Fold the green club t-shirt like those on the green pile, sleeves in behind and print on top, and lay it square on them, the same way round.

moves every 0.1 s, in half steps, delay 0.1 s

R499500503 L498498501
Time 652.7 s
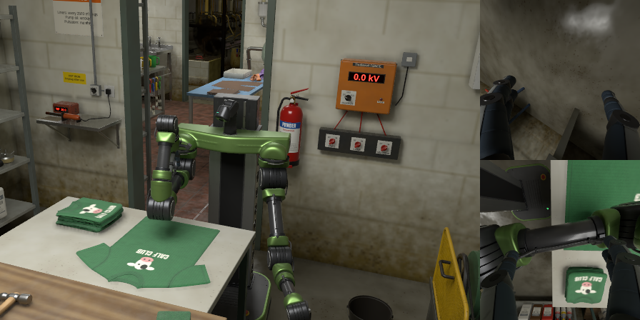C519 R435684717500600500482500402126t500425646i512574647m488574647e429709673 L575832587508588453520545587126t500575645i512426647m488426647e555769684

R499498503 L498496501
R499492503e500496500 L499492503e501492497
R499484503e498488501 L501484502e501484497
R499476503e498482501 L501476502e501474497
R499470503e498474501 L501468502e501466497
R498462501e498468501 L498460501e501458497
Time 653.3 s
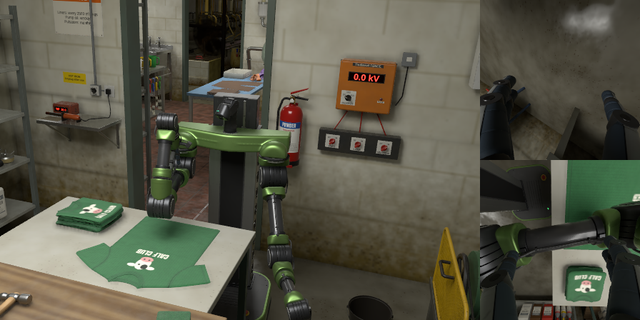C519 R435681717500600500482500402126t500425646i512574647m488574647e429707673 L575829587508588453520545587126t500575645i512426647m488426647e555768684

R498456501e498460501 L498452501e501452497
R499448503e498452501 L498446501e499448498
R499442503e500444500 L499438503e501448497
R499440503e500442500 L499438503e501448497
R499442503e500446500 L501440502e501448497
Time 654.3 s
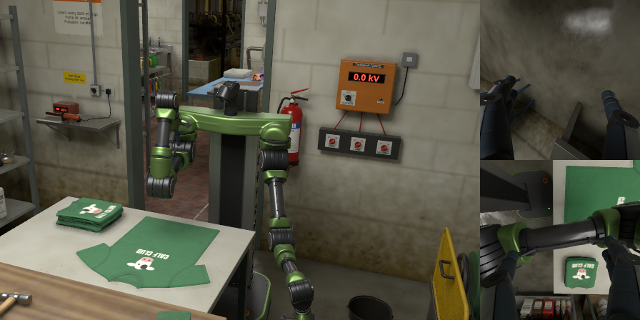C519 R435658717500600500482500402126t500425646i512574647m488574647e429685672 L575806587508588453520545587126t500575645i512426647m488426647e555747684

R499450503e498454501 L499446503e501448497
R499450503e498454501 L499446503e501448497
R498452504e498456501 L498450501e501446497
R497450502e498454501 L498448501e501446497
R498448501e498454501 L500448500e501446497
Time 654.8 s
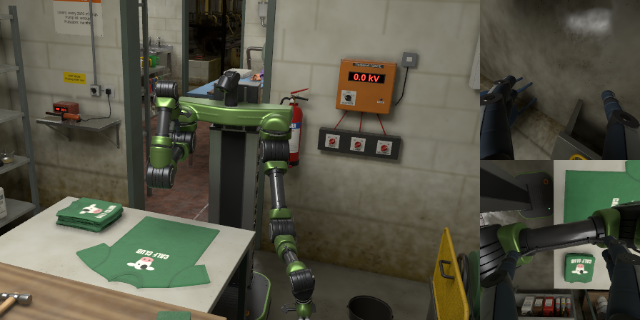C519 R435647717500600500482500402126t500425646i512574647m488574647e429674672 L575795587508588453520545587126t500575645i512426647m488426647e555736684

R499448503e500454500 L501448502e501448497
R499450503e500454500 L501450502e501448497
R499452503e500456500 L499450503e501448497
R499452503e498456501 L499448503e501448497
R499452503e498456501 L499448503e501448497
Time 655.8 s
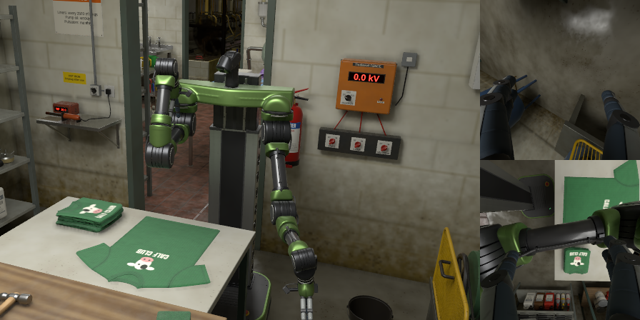C519 R435625717500600500482500402126t500425646i512574647m488574647e429652672 L575774587508588453520545587126t500575645i512426647m488426647e555714684

R498450504e498454501 L499446503e501446497
R499450503e500454500 L499448503e499446496
R499448503e500452500 L499446503e499446496
R499448503e500452500 L499446503e499446496
R499446503e498452501 L500446500e499446496
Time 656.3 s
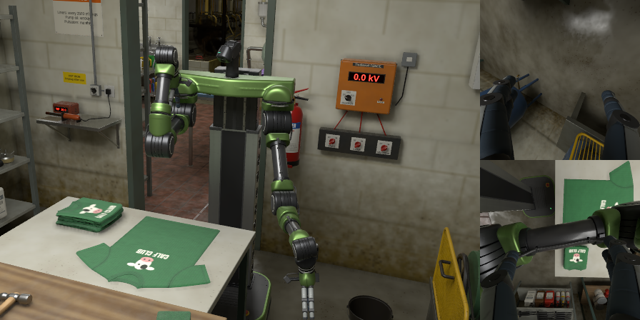C519 R435614717500600500482500402126t500425646i512574647m488574647e429641672 L575763587508588453520545587126t500575645i512426647m488426647e555703684

R499450503e498456501 L500450500e499448496
R499452503e498456501 L499450503e499450496
R499454503e498458501 L499450503e501448497
R498450504e498454501 L499448503e501446497
R498450504e498454501 L499448503e499444496
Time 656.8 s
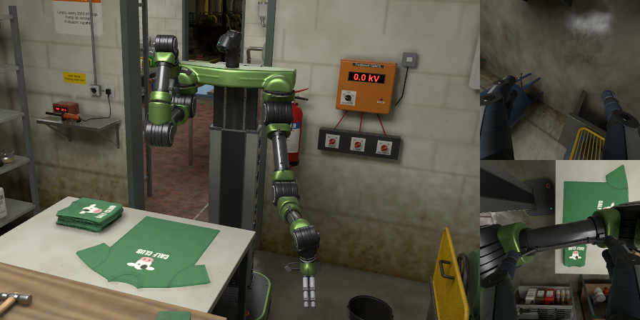C519 R435604717500600500482500402126t500425646i512574647m488574647e429630672 L575752587508588453520545587126t500575645i512426647m488426647e555693684

R498448504e498452501 L499446503e499444496
R499448503e500454500 L499446503e499444496
R499448503e500454500 L498446501e499444496
R499450503e500454500 L498448501e499446496
R499452503e498458501 L498450501e499448496
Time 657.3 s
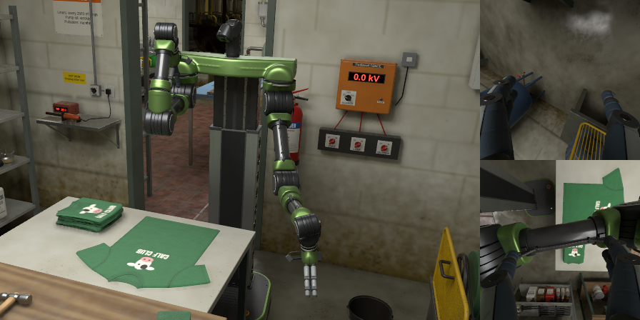C519 R435592717500600500482500402126t500425646i512574647m488574647e429619672 L575740587508588453520545587126t500575645i512426647m488426647e555681684

R499458503e498464501 L499456503e499448496
R498466504e498470501 L499464503e499450496
R498474504e498480501 L499472503e499460496
R498482504 L499482503e499474496
L499488503
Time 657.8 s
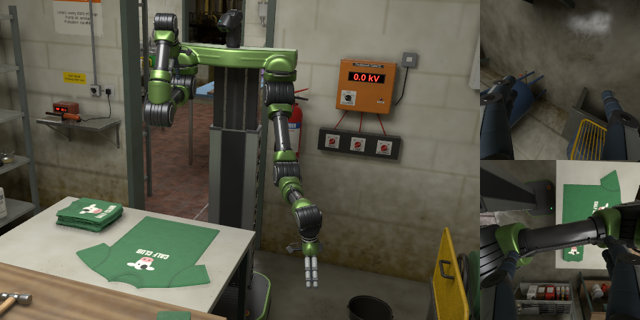C519 R435585717500600500482500402126t500425646i512574647m488574647e429610673 L575733587508588453520545587126t500575645i512426647m488426647e555671684

hold
hold
R499498503
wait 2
R499496503 L499494503
R499484503e498490501 L499484503e499482496
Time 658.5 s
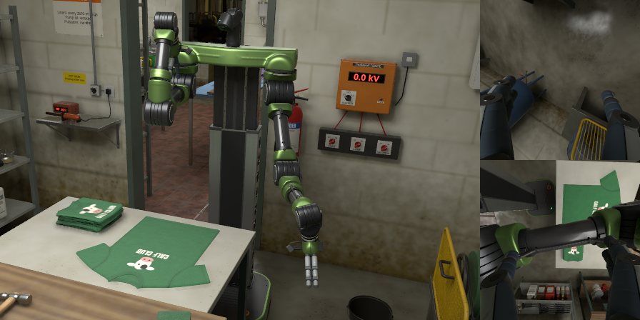C519 R435584717500600500482500402126t500425646i512574647m488574647e429609673 L575732587508588453520545587126t500575645i512426647m488426647e555670684

R498468504e498474501 L499468503e499466496
R498452504e498456501 L499450503e499450496
R499440506e497444499 L499436503e499446496
R499440506e500444500 L499438503e499446496
R499446503e500450500 L499444503e499446496
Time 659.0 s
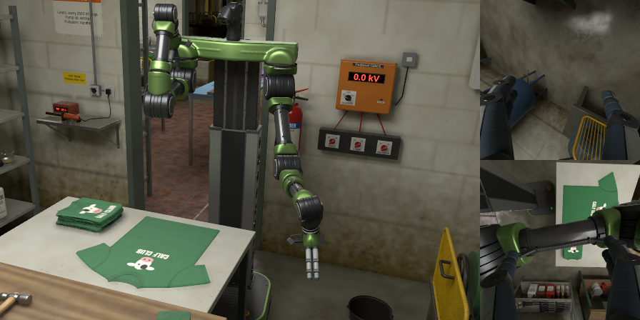C519 R435575717500600500482500402126t500425646i512574647m488574647e429602672 L575723587508588453520545587126t500575645i512426647m488426647e555663684

R499448503e500454500 L498448501e499446496
R498450501e498456501 L498448501e499446496
R498448504e498452501 L498446501e499446496
R498450504e498454501 L499448503e499446496
R499452506e498456501 L499450503e499446496
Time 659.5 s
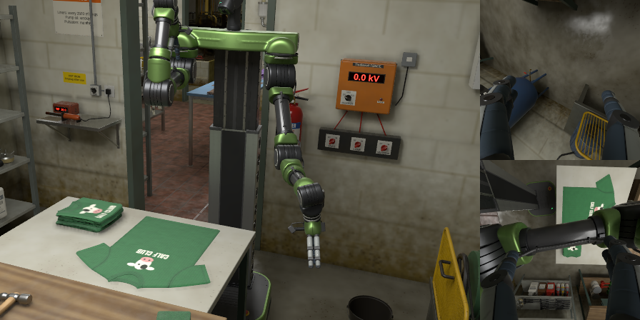C519 R435564717500600500482500402126t500425646i512574647m488574647e429590672 L575712587508588453520545587126t500575645i512426647m488426647e555652684

R499462503e499466503 L499460503e499446496
R499476503 L499474503e499460496
Le499476496
hold
hold
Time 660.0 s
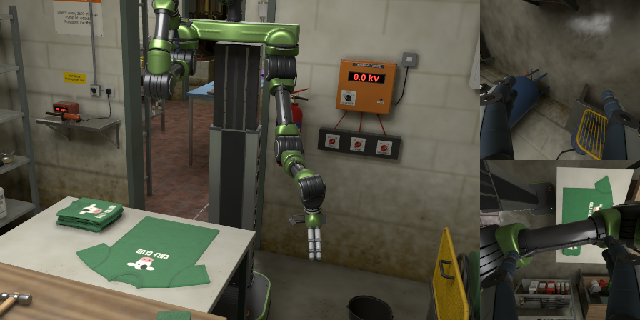C519 R435558717500600500482500402126t500425646i512574647m488574647e429583673 L575706587508588453520545587126t500575645i512426647m488426647e555643684

hold
hold
hold
B501493505
B502479515
B504463526
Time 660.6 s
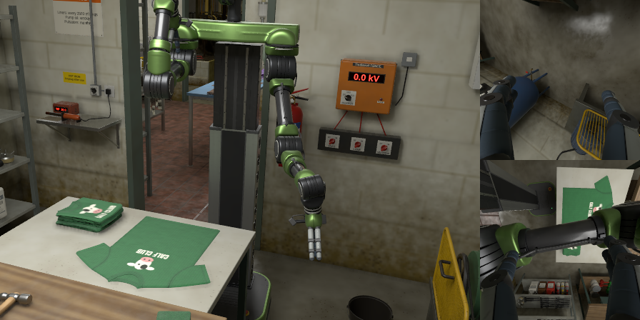C519 R435557717500600500483500401126t500425646i512574647m488574647e429583672 L575706587508588453519545587126t500575645i512426647m488426647e555643684

B506452534
B507448536
B506451534
B504461527
B503477517
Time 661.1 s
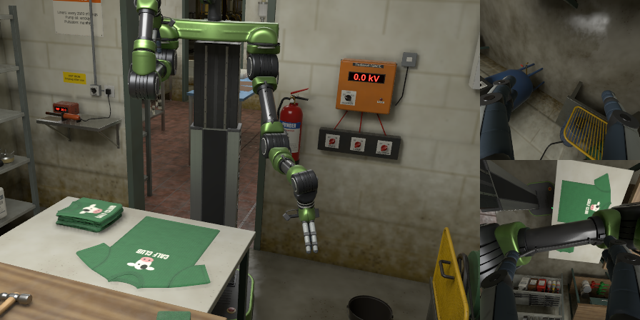C519 R416558711500600500494500400126t500425646i512574647m488574647e416583666 L571705598514588454510545589126t500575645i512426647m488426647e541643692

B503490509
B508490513
B517478525
B526464538
B531456544
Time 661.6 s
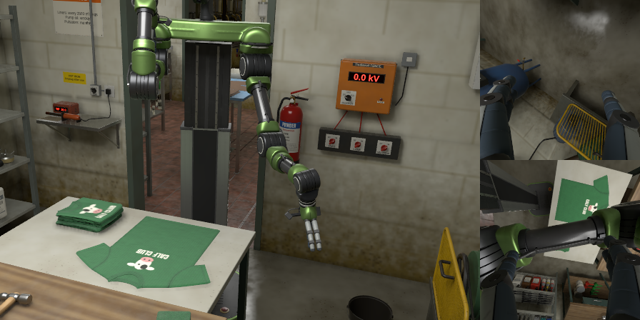C519 R416557705499600500501500400126t500425646i512574647m488574647e415583659 L576706603516588455503545589126t500575645i512426647m488426647e537643693

B531455544
B527461539
B520472530
B510486516
hold
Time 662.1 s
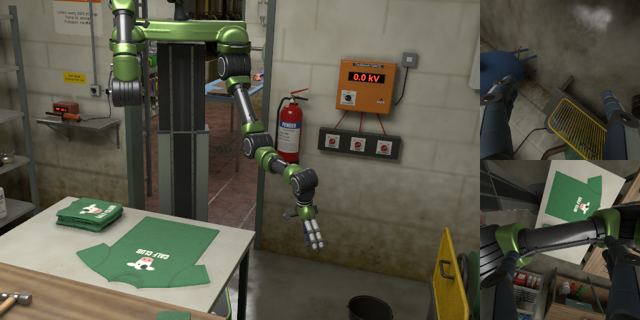C519 R399558680501600501515501401126t500425646i512574647m488574647e412583638 L574705603524588459491544589126t500575645i512426647m488426647e527643690

hold
hold
hold
hold
hold
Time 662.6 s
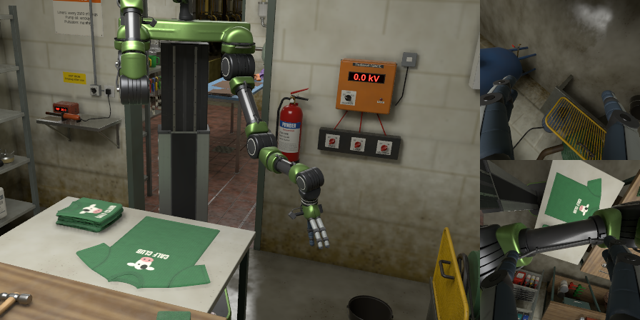C519 R404557683499600500516500401126t500425646i512574647m488574647e412582638 L579705606523588458490545589126t500575645i512426647m488426647e528644690

hold
hold
hold
hold
hold
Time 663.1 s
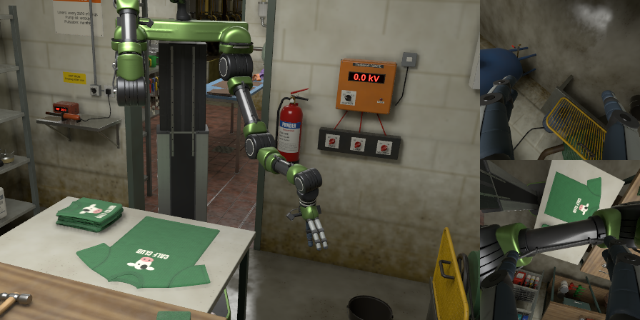C519 R403557681500600500516500401126t500425646i512574647m488574647e412582637 L578706605523588458490545589126t500575645i512426647m488426647e527644690

hold
hold
R494500502502500501500
R495502505505502505500
R493502506510502507500
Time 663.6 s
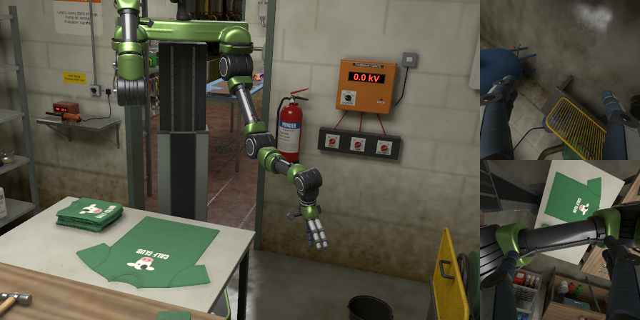C519 R402557681500600501516501401126t500425646i512574647m488574647e412583637 L577706604523588458490545589126t500575645i512426647m488426647e527643690

R491504507514504513500
R487504504519504516500
R482506503522504521500
R480504501527504524500
R478502502531504529500
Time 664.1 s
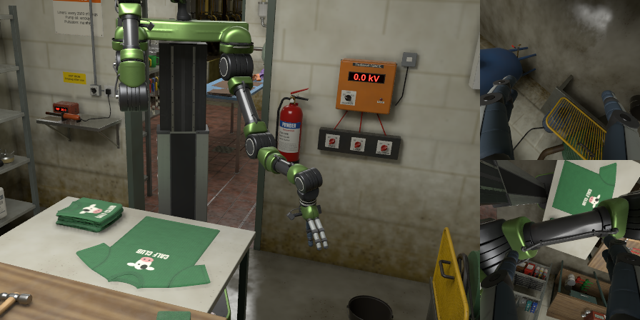C519 R400558682490599512513513402126t500425646i512574647m488574647e413589639 L578706605523588458490545589126t500575645i512426647m488426647e527643690

R477500498534504534500
R474498497538502539500
R473496491541500545500
R473494485543498548500
R473490476544494552500
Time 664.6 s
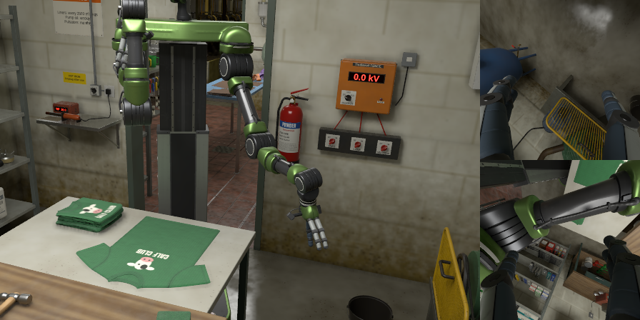C519 R395558681466586538503541409126t500425646i512574647m488574647e415603643 L578706605523588458490545589126t500575645i512426647m488426647e527643690

R474488466545490558500
R477486455546484562500
R481486439547478566500
R487490425550472567500
R496496410550466569500
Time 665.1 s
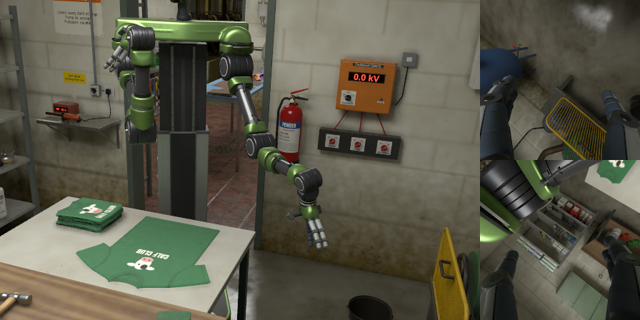C519 R389554673431545557485568428126t500425646i512574647m488574647e416623653 L578706605523588458490545589126t500575645i512426647m488426647e527643690

R505506393550458569500
R516522377552450569500
R527542364554442566500
R540566354557434563500
R554594350557428557500
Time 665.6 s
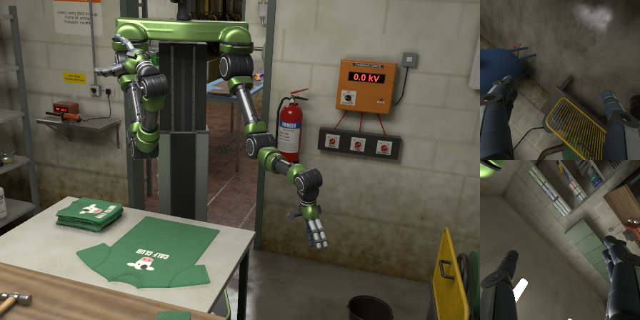C519 R391555648408482535465579449126t500425646i512574647m488574647e414645672 L578706605523588458490545589126t500575645i512426647m488426647e527643690

R568626348562422551500
R582662348567418546500
R604704351579416545500
R629738360594420547500
R643744381602434553500
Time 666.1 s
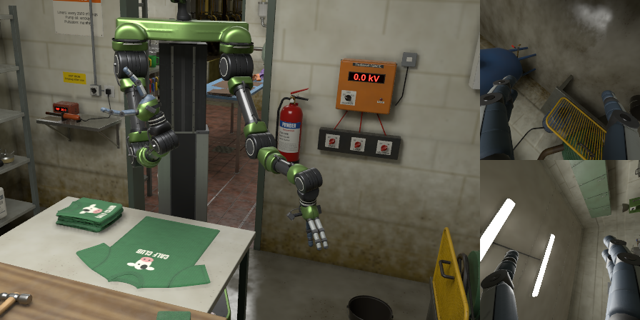C519 R408584612424446464457584466126t500425646i512574647m488574647e406661698 L578706605523588458490545589126t500575645i512426647m488426647e527643690

R644722406600454561500
R638688428588472569500
R630660445575482577500
R621644458565486584500
R612636469557486586500
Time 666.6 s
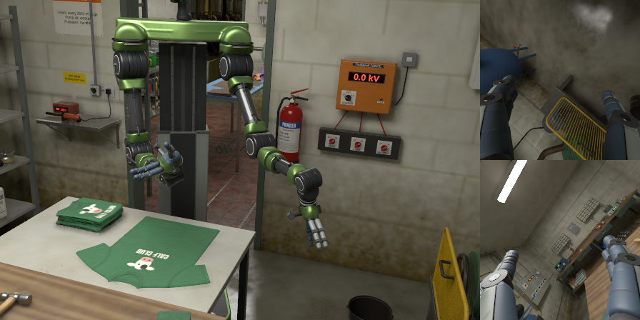C519 R440632589466469411426567505126t500425646i512574647m488574647e399666713 L578705605523588458490545589126t500575645i512426647m488426647e527643690

R600634478551484587500
R588634488548482584500
R573636494549480578500
R556638501552480569500
R537638506554480560500
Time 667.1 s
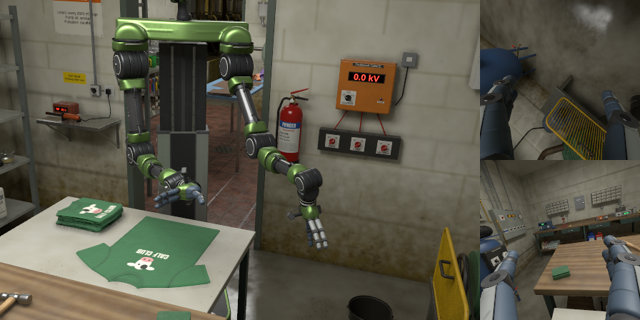C519 R462664584490493401401505510126t500425646i512574647m488574647e401666713 L578706605523588458490545589126t500575645i512426647m488426647e527643690

R517636510560484550500
R495630512563488539500
R475622515566494529500
R461612517568502521500
R450600522570508512500
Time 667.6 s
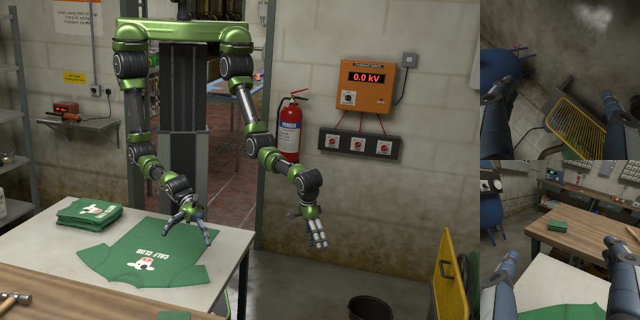C519 R465695586496535406405469492126t500425646i512574647m488574647e403665709 L578706605523588458490545589126t500575645i512426647m488426647e527643690

R440584525569516504500
R435568528571524495500
R433550529572534488500
R435530526569540481500
R440512523564544476500
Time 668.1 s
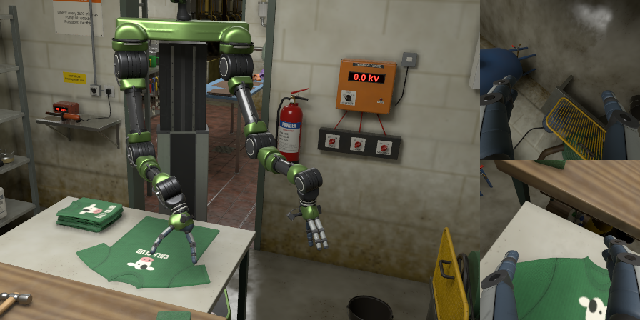C519 R453715592486577438404473488126t500425646i512574647m488574647e404662701 L578706605523588458490545589126t500575645i512426647m488426647e527643690

R451496518555544474500
R460486513547540476500
R467482509540536479500
R472478506534532480500
R478478504528528482500
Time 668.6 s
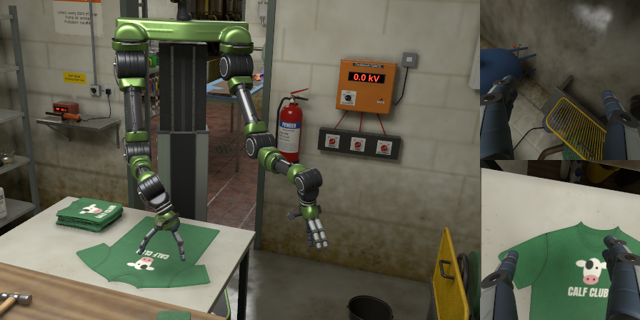C519 R442716596489597479401492511126t500425646i512574647m488574647e402659692 L578706605523588458490545589126t500575645i512426647m488426647e527643690

R484478502523522485500
R487482504520518488500
R490484503514512492500
R492488502509508493500
hold
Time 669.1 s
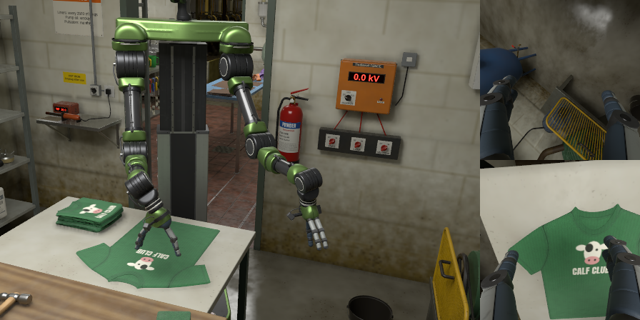C519 R439711597498600498404499527126t500425646i512574647m488574647e401657687 L578706605523588458490545589126t500575645i512426647m488426647e527643690

R497496503501502498500
hold
hold
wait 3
R499498504
hold
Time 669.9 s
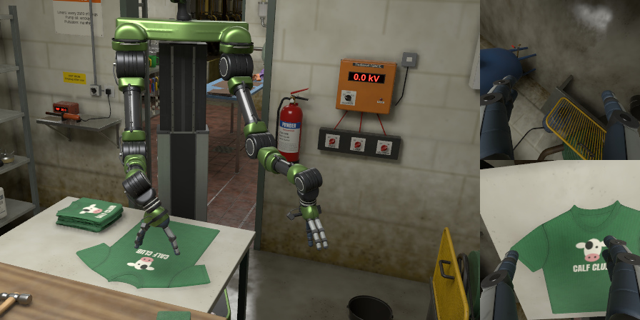C519 R439711597500600500404500529126t500425646i512574647m488574647e400657686 L578706605523588458490545589126t500575645i512426647m488426647e527643690

hold
hold
R497500503t500504500i500496500m500496500 L488498501498498501500t500496500i500504500m500504500
R496502501t500512500i500488500m500488500 L476500503496496501500t500488500i500512500m500512500
L465500501494494502500t500488500i500512500m500512500
R498504501t500511499i500490499m500490499 L459500501494492502500t500489500i500511500m500511500
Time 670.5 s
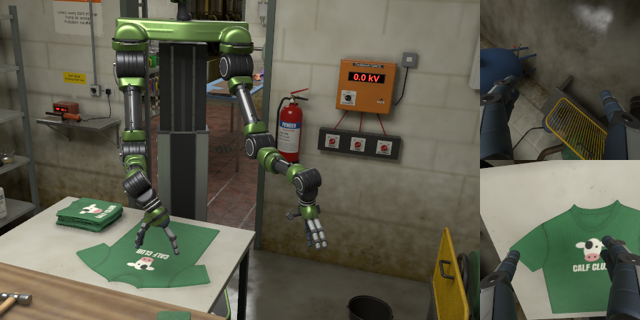C519 R439711597500600500404500529122t500430646i512568647m488568647e400657687 L576706605523588458489546588122t500570646i512431647m488431647e526644690

R499504502t500511499i500490499m500489499 L452500501495490504500t500489500i500511500m500511500
R499506502t500511500i500489500m500489500 L447502502493490504500t500489500i500511500m500511500
R498504501t500512500i500488500m500488500 L445500503493488504500t500489500i500511500m500511500
R498506501t500513500i500487500m500487500 L440502506493488506500t500489500i500511500m500511500
R498506501t500512500i500488500m500488500 L436500507491486507500t500489500i500511500m500511500
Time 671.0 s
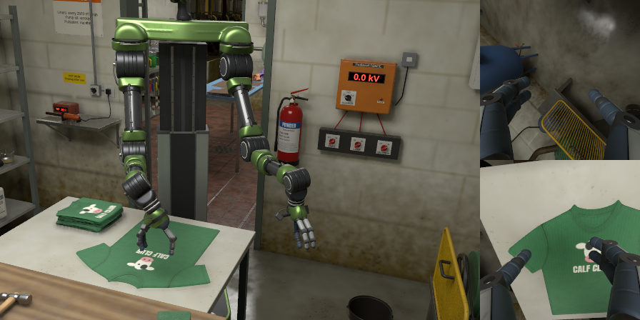C519 R439712597500600500404500529086t500448645i512551647m488551647e400657687 L566706605525586455481549585086t500552646i512449647m488449647e521649694

R499508502t500512500i500488500m500488500 L433502512491486507500t500489500i500511500m500511500
R499508502t500503500i500498500m500498500 L428502516492486508500t500489500i500512500m500512500
R498508501t500511498i500492499m500492499 L424502519492484508500t500496499i500503499m500503499
R498508501t500505500i500495500m500495500 L421502522494484510500t500488498i500510499m500510499
R498508501 L420504526494482510500t500497500i500502500m500502500
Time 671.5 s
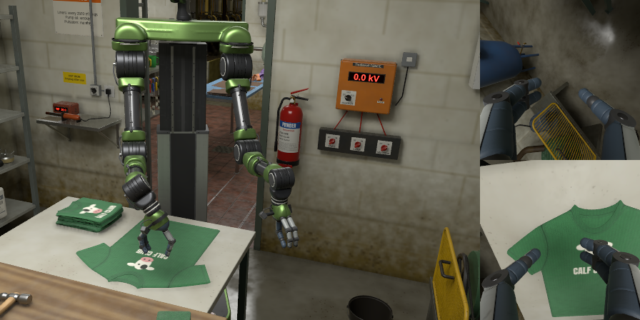C519 R439714597500600500404500529059t500462645i512538646m488538646e400657687 L551707607525585453469553579056t500537646i512464647m488464647e514655701

R498508501t500506500i500495500m500495500 L419504531495482512500t500488498i500509499m500509499
R498508501t500500501i500499500m500499500 L418506535495482512500t500502500i500499500m500499500
R498508501t500499500 L418508540495482512500
R499510502 L417510544497480513500t500506501
R498510501 L416510550499480513500
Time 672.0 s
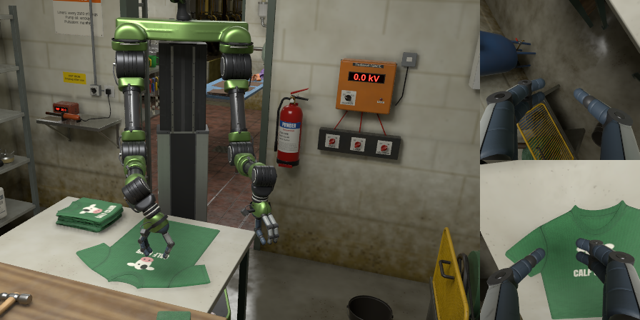C519 R438716597500600500404500529048t500468646i512532646m488532646e400657686 L533708613525585453455553572046t500531645i512468646m488468646e507660711

R498510501 L417510554500480515500
R498510501 L417514558500480515500
R499510502 L420516562502480516500
R499510502 L421518566504480515500
R498510501 L424518569504480515500
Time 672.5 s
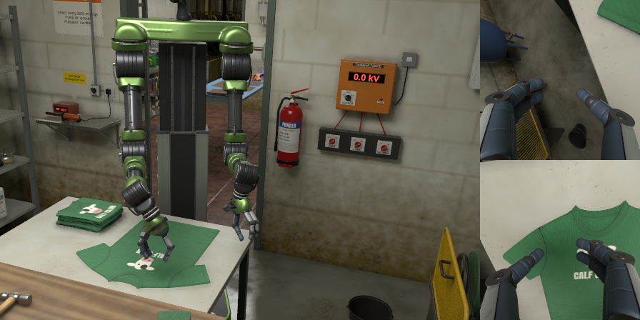C519 R438719597500600500404500529050t500466645i512533646m488533646e400657686 L515711625523587457439547563050t500534645i512467646m488467646e502665723

R498510501 L425520573506480515500
R500510500 L428520576506480515500
R500508500 L431520579509480516500
R500508500 L433522581509480516500
R499510502 L436522582511482516500
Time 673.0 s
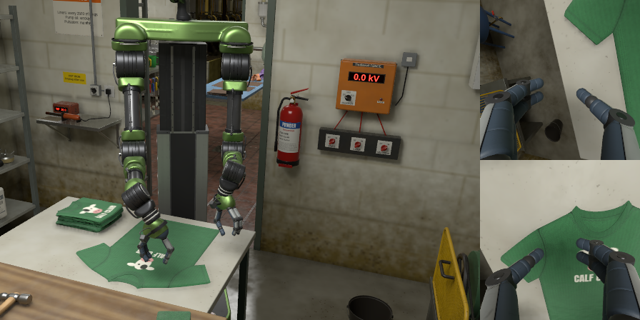C519 R438722596500600500404500529050t500466645i512533646m488533646e400656685 L498716641519592465425537554050t500534645i512467646m488467646e499667737

R499510502 L440524583511482516500
R498510501 L444522582513484515500
R498508501 L446522583512484513500
R498508501 L450520582514484513500
R499508502 L454520581514484513500
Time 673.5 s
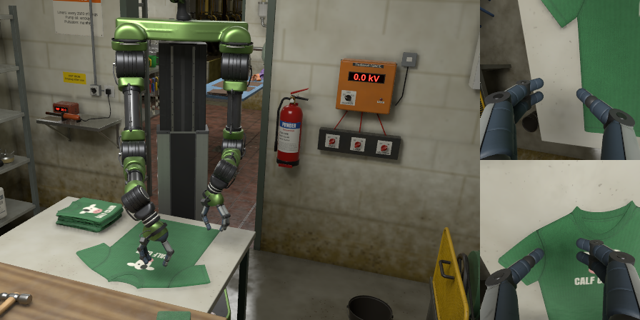C519 R438724596500600500404500529050t500466645i512533646m488533646e400656685 L485721659513596475414524546050t500534645i512467646m488467646e499667751

R500508500 L457518578514486513500
R500508500 L461516575513486511500
R500506500 L464514572513488511500
R499506502 L467512569513488509500
R499506502 L473510566513490509500
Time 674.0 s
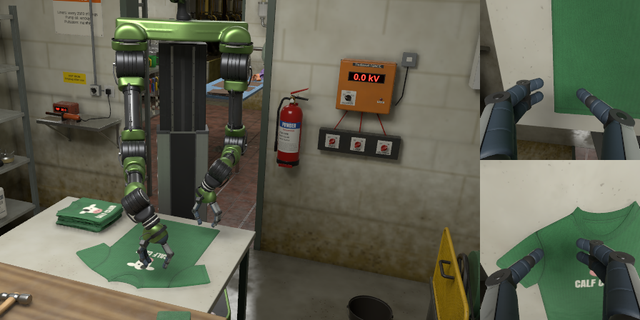C519 R438726596500600500404500529050t500466645i512533646m488533646e400656684 L476725676507599486408512538050t500534645i512467646m488467646e501666763

R499506502 L475508561513490509500
R499506502 L478508556512492507500
R500504500 L481506551512492505500
R500504500 L484506546510494506500
L485504537509494504500
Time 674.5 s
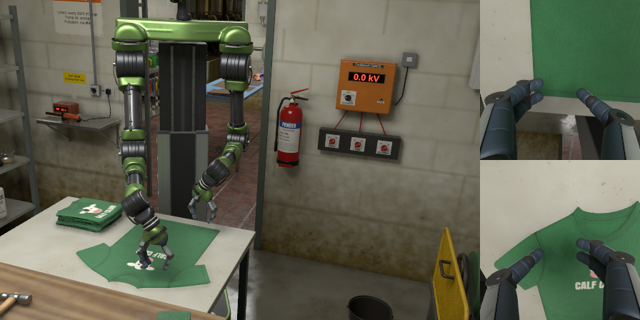C519 R437728596500600500404500529050t500466645i512533646m488533646e400656684 L470727689502600496405504531050t500534645i512467646m488467646e504664770

R499500502 L490502525
L495500512502498501500
R499500502
hold
hold
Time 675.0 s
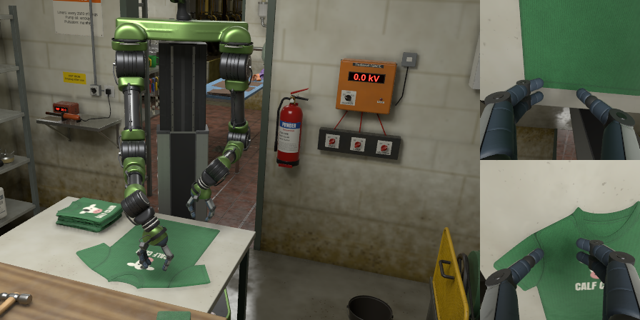C519 R437728596500600500404500529050t500466645i512533646m488533646e401655684 L468728694500600500404500529050t500534645i512467646m488467646e505663773

R501502502 L501504502
R501508502 L499508502
R501514502499500502500 L499516502
R500518500 L499520502
R500522500 L499524502
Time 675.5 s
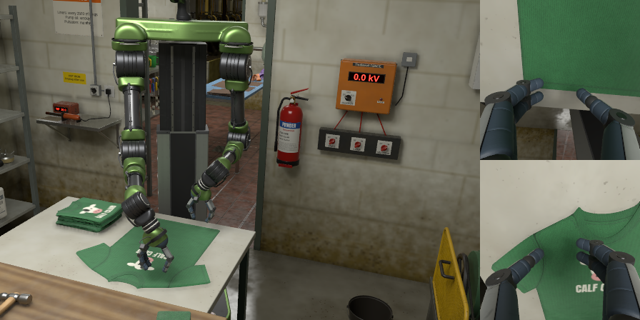C519 R437730596500600500404500529050t500466645i512533646m488533646e401655683 L468730694500600500404500529050t500534645i512467646m488467646e505663773

R500524500 L499524502
R500526500 L499526502
R501526502 L499526502
R500524500 L499526502
R501522502 L497524503
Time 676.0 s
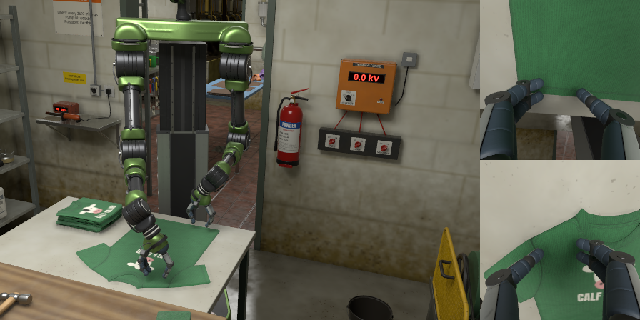C519 R438736595499600500404499529050t500466645i512533646m488533646e401654681 L468736695500600500404500529050t500534645i512467646m488467646e505664772

R500518500500502500500 L499520502
R500514500 L499516502
R500508500
hold
hold
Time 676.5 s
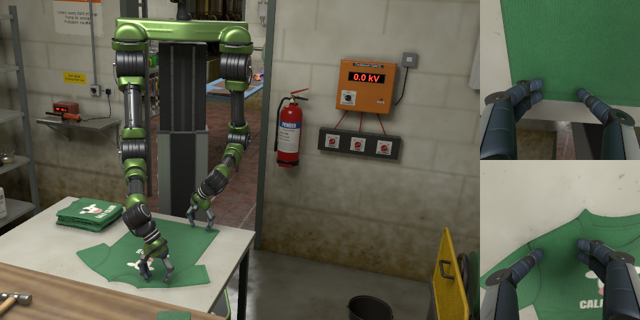C519 R438739595499600500405499530050t500466645i512533646m488533646e402653679 L468739695500600500404500529050t500534645i512467646m488467646e505664771

L499500502500502500500
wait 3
L501498502
R499500502 L501500502
R499502502 L501502502
R499506502 L501506502
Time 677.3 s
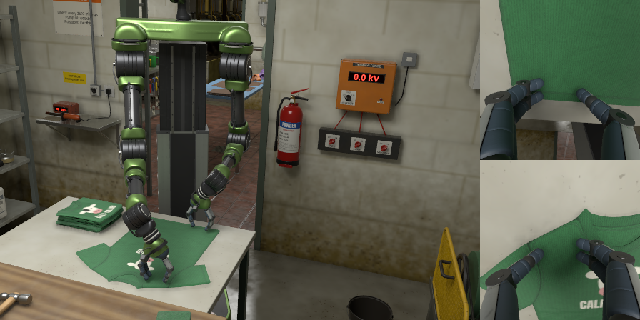C519 R438740595499600500405499530050t500466645i512533646m488533646e402653679 L467739695500600500405500530050t500534645i512467646m488467646e505664771

R501506502 L501506502
R501506502 L501506502
R501506502 L499506502
R499506502 L499508502
R499506502 L499508502
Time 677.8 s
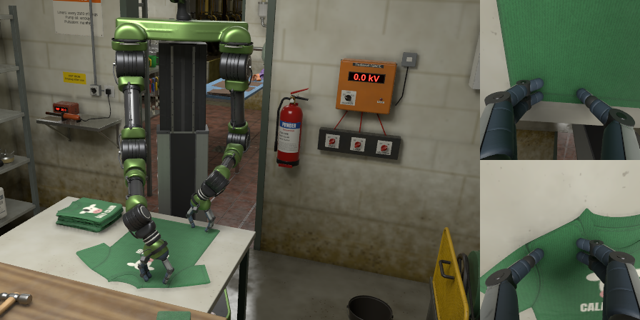C519 R438741595499600500405499530050t500466645i512533646m488533646e402652678 L468741695500600500404500530050t500534645i512467646m488467646e505664771

R499506502 L500506500
L500506500
R499504502
Rt500499501i500500501m500500501 Li500500501m500500501
hold
